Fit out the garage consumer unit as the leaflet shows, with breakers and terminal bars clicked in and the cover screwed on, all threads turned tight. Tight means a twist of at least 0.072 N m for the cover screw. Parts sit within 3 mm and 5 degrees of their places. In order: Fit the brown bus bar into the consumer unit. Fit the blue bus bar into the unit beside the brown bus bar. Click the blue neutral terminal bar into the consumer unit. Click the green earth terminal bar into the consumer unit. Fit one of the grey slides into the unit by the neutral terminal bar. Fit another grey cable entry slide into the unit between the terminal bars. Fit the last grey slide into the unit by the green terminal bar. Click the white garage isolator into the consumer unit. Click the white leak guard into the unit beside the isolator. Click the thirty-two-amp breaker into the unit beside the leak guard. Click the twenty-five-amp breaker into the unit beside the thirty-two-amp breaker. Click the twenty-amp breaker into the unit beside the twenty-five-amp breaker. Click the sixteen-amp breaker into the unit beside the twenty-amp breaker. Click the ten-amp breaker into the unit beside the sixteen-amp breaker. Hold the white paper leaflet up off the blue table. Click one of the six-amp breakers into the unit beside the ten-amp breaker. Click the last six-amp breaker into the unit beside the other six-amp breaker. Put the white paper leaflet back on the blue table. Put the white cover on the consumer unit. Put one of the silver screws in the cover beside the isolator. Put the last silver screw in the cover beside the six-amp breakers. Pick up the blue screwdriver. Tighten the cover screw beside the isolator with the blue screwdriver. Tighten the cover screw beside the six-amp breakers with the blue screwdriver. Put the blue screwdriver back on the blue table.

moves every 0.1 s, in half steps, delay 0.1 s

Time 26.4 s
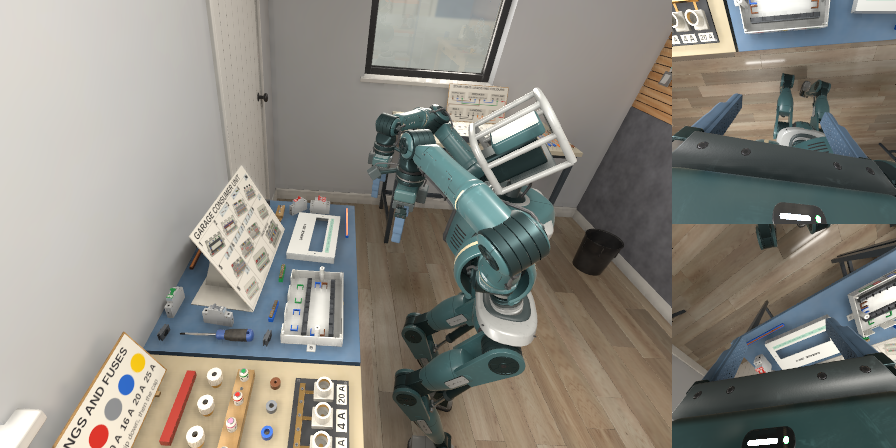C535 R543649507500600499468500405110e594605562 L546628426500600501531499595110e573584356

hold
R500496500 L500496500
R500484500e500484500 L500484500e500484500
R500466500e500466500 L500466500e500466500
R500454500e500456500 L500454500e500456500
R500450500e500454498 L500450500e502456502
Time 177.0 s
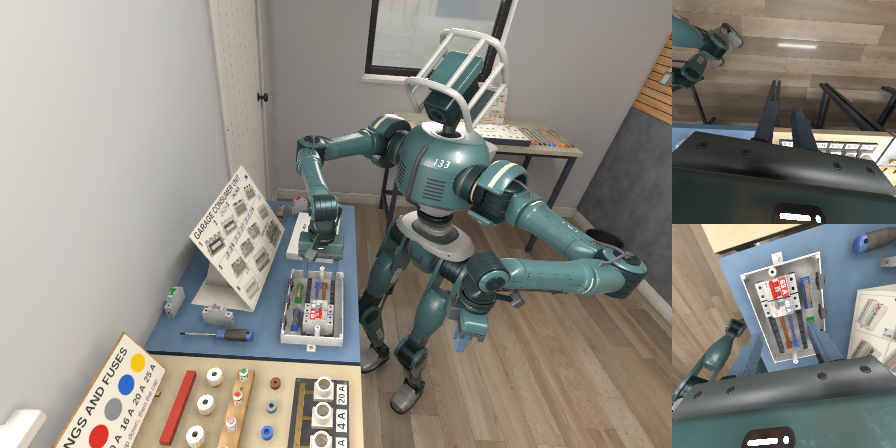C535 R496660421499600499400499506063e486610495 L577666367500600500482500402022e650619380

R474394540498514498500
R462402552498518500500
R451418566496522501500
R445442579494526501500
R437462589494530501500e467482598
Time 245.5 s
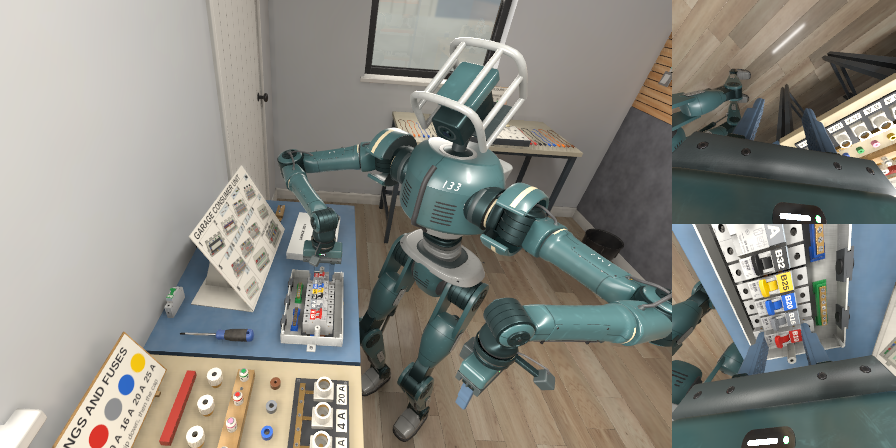C535 R500697445501600501400501502044e471635513 L575666338500600500422500437054e649616350

R500502500
hold
hold
R500508500
R500518500
R500522500
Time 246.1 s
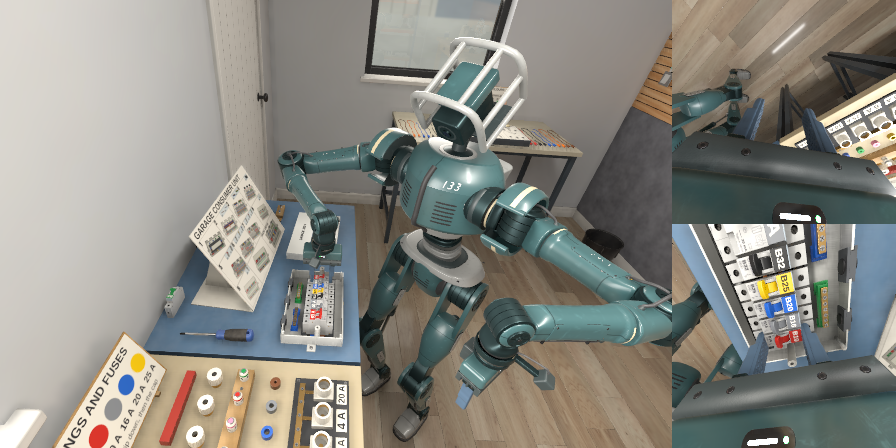C535 R500698445500600501400500502044e471635513 L575666338500600500422500437054e649616350

R500524500
R500526500
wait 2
R502514500
R502504500e498494500
R502498500
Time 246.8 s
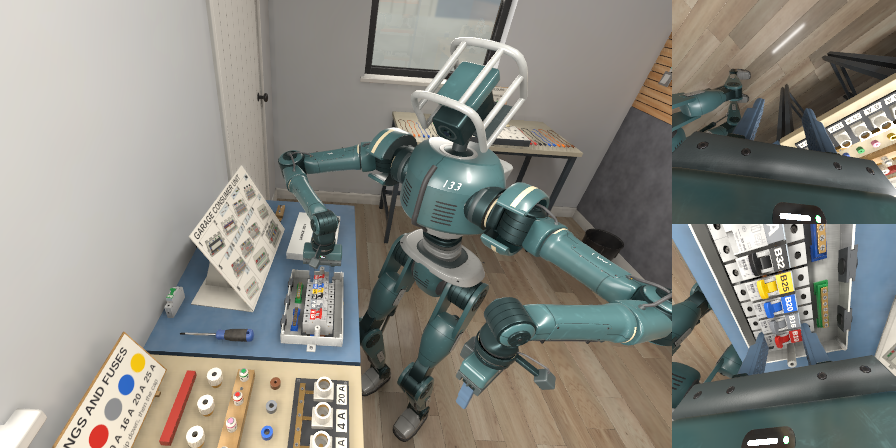C535 R500698445501600501400501502044e471635513 L575666338500600500422500437054e649616350

R502494500
hold
hold
R500498500
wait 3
R500500500
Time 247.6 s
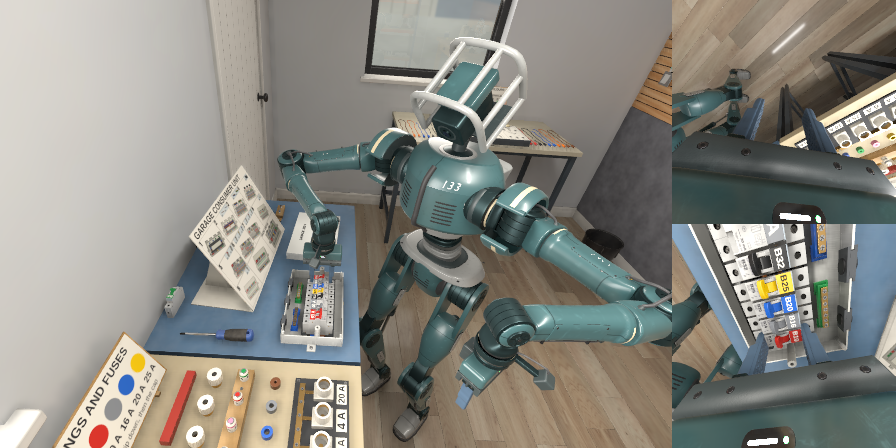C535 R500698445501600501400501502044e471634513 L575666338500600500422500437054e649616350

hold
hold
hold
R500500500500500500510
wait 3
R500496500
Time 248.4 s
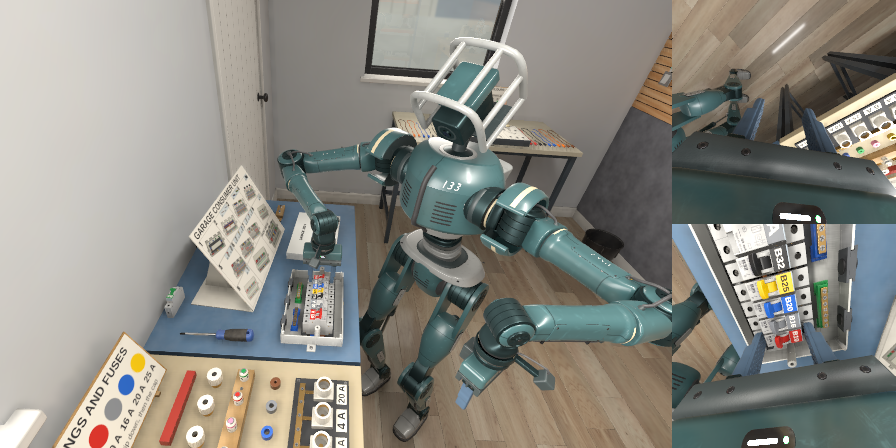C535 R500698445501600501400501502054e471634513 L575666338500600500422500437054e649616350

R500480500
R500462500500500500506
R500442502
R498422502
R494402503
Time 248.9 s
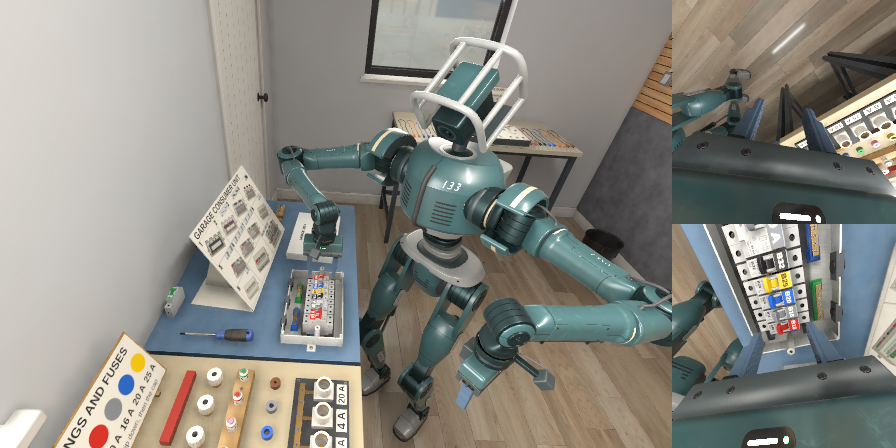C535 R499685445501600500400501502060e470629514 L575666338500600500422500437054e649616350

R490390503
R485386506
R477388510502502500500
R466394515502504500500e502446516
R455400521500506498500e509432529
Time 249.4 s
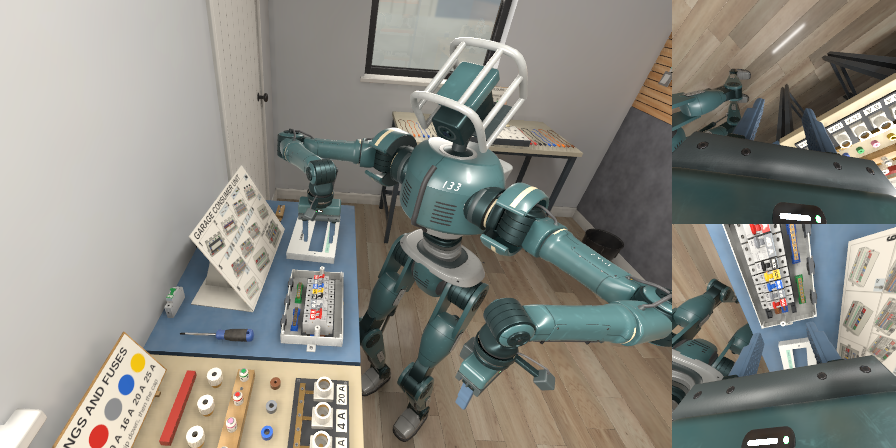C535 R494654447501600501400501504060e470614516 L575666338500600500422500437054e649616350

R441410527500506500500e512436539
R426422532500508500500e514448540
R413442538500510498500e515464546
R403462541495510497500e513484547
R401482539482510489500e513510557
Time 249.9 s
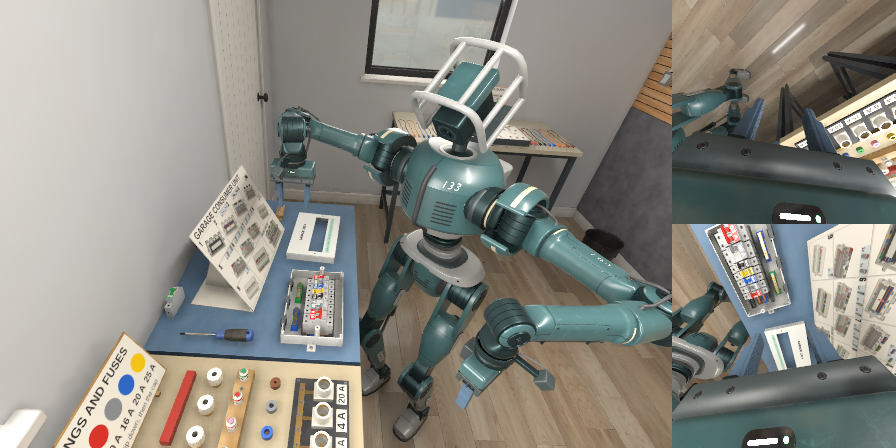C535 R469635457504600497401504513060e473603528 L575666338500600500422500437054e649616350

R400494536469510483500
R402500535462510479500
R402498533460512478500
R402498533458512478500
R402498533457510480500
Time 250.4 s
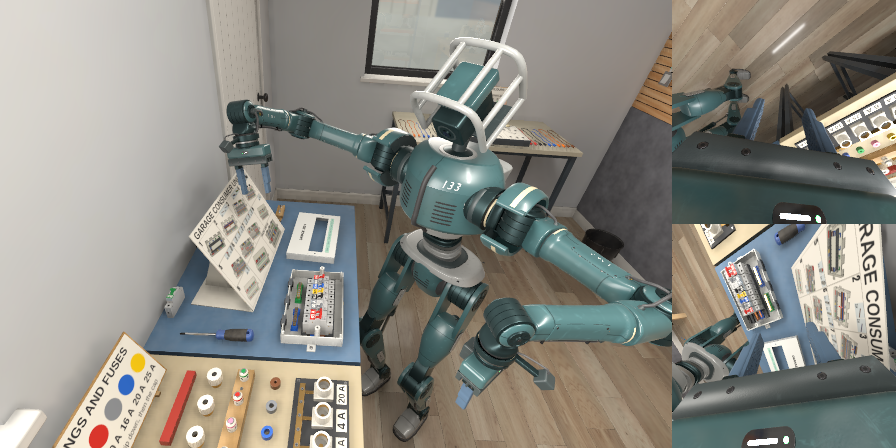C535 R445634466521591464406528517060e476610541 L575666338500600500422500437054e649616350

R402502533457510482500
R406506531459512484500
R417514527463510485500
R433520522470506488500
R457526513483504493500
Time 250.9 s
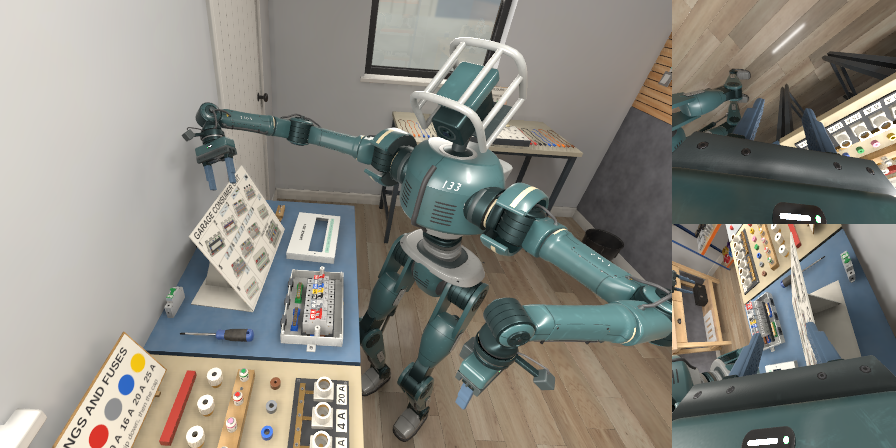C535 R419638474529567431413549511060e474616537 L575666338500600500422500437054e649616350

R479526505491504497500
R492514501
R498504500
hold
hold
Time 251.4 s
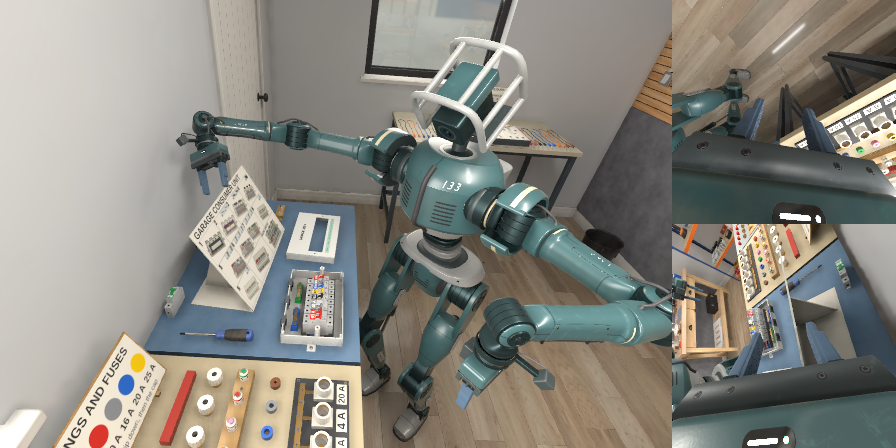C535 R418640475528565429414549511060e473617535 L575666338500600500422500437054e649616350

R502520502
R505540503500498500497
R505546505
R503542504500500500497
R503530504500500500497
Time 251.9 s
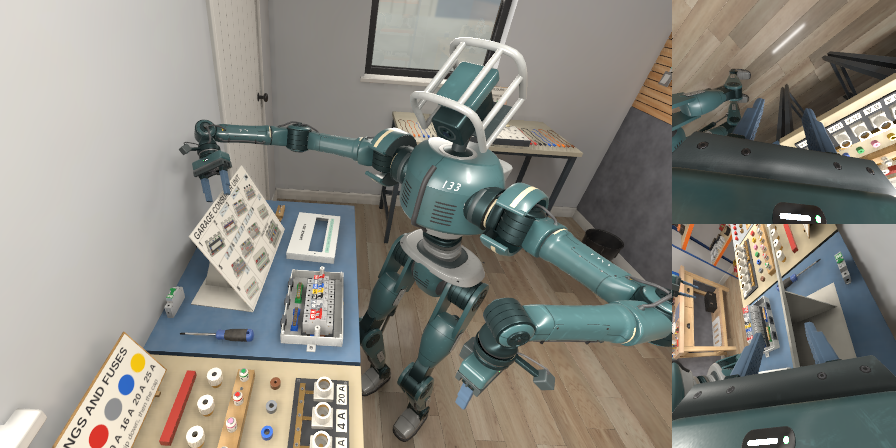C535 R419650475528565430414549511055e474621538 L575666338500600500422500437054e649616350

R502518502500500500497
R502508500500500500497
R500502500500500500497
R500500500500500500497
R500500500500500500497
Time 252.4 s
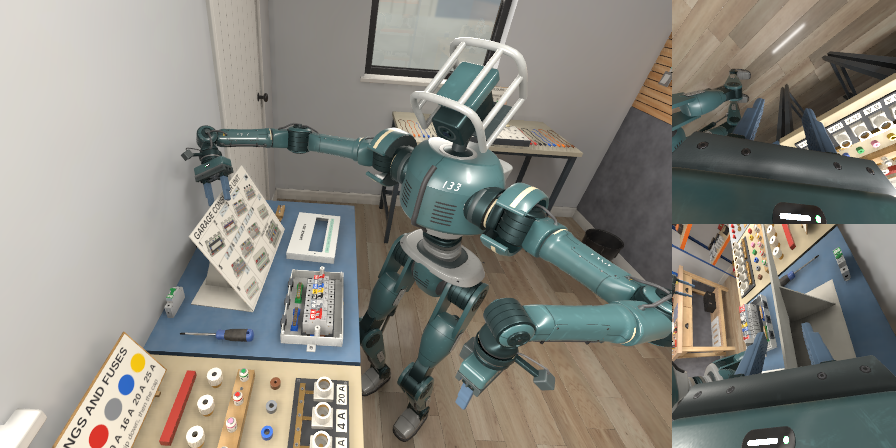C535 R419652476529565430414549510046e474622538 L575666338500600500422500437054e649616350

R500500500500500500497
R500500500500500500497
R500500500500500500497
R500500500500500500497
R500500500500500500497
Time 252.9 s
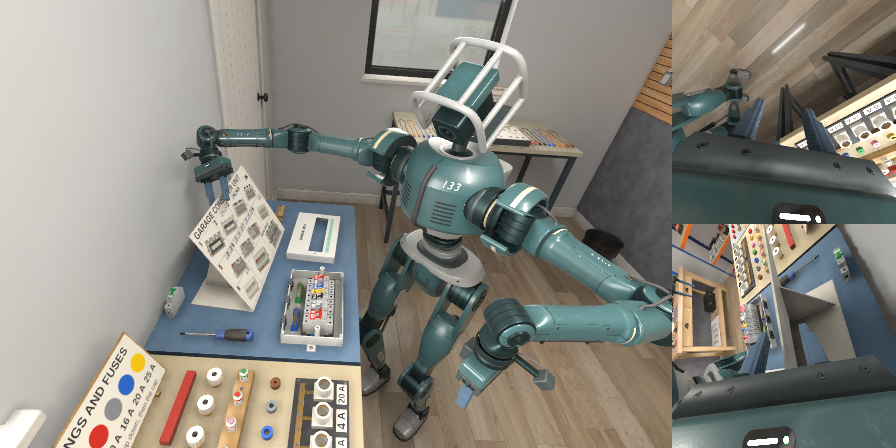C535 R419652476528565430414549510040e474622538 L575666338500600500422500437054e649616350

R500500500500500500497
R500500500500500500497
R500500500500500500497
R500500500500500500497
R500500500500500500497
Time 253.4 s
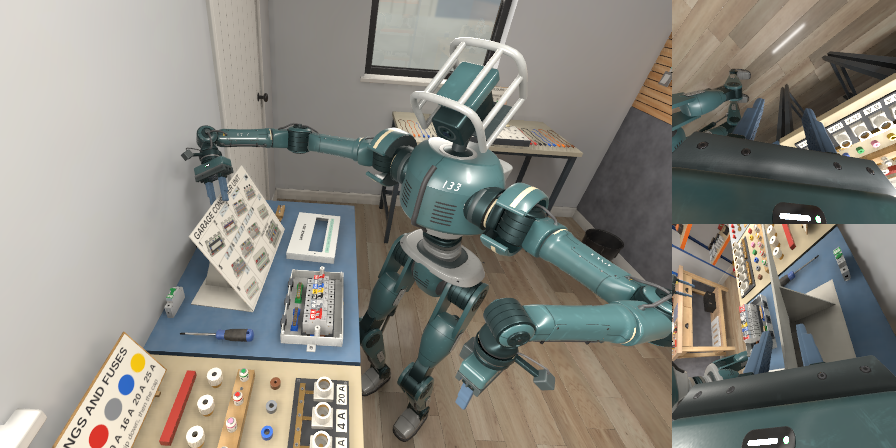C535 R419652476528565430414549510031e474622538 L575666338500600500422500437054e649616350

R500500500500500500497
R500500500500500500497
R500500500500500500497
R500500500500500500497
R500500500500500500497
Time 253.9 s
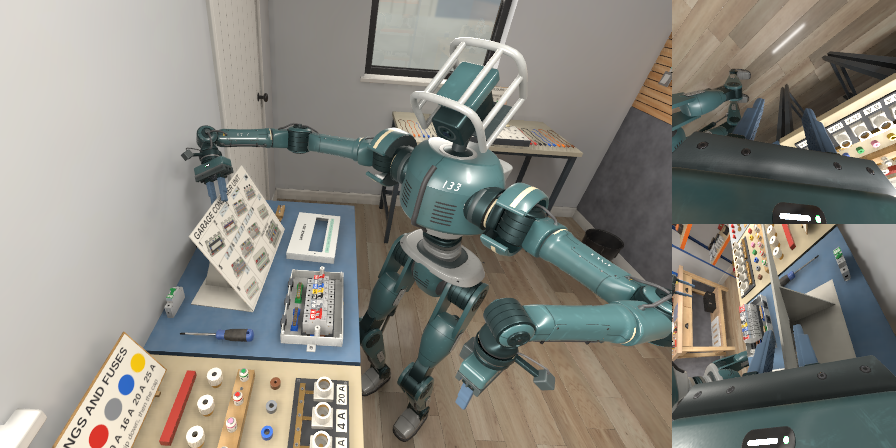C535 R419652476528565430414549510025e474622538 L575666338500600500422500437054e649616350

R500500500500500500497
R500500500500500500497
R500500500500500500497
R500500500500500500497
R500500500500500500497
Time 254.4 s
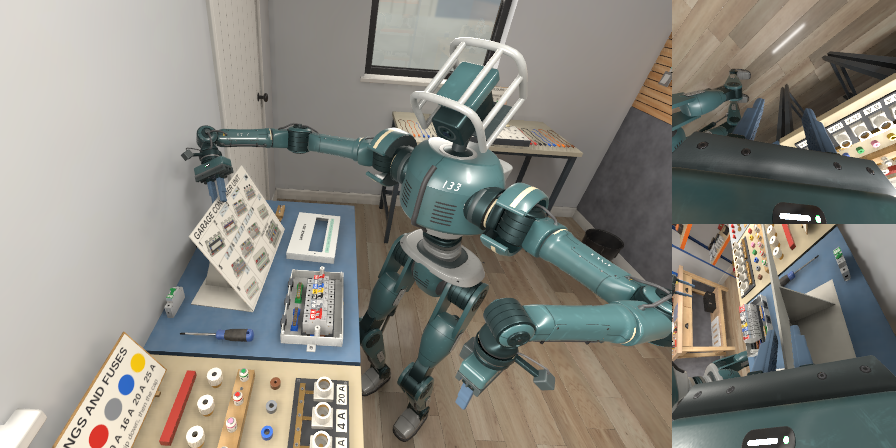C535 R419652476528565430414549510018e474622538 L575666338500600500422500437054e649616350

R500500500500500500497
R500500500500500500497
R500500500500500500497
R500500500500500500497
R500500500500500500497
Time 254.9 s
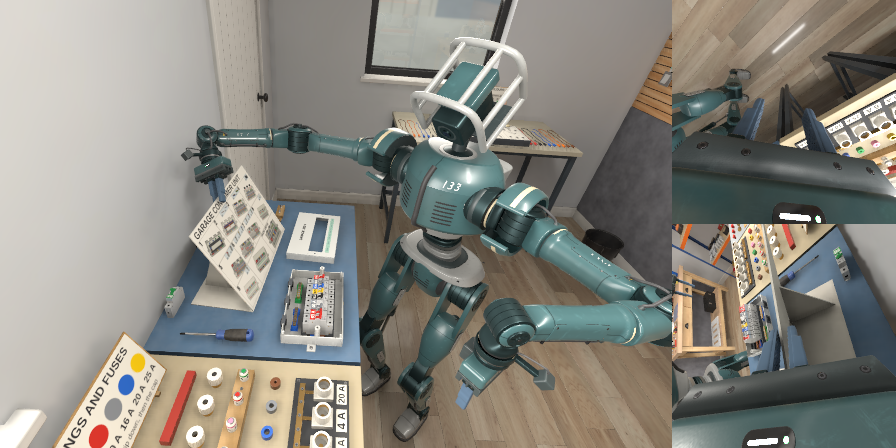C535 R419652476528565430414549510010e474622538 L575666338500600500422500437054e649616350

hold
R500500500500500500497
hold
hold
hold
